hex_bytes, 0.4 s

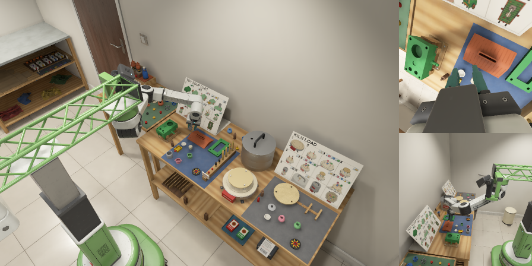R -106 1357 1416, -19 94 29, 97 22 -8, 33. Base. Camera 2305, -3 71 71, 100 4 0

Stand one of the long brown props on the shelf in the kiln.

69840096670D5C2552A6E800800800
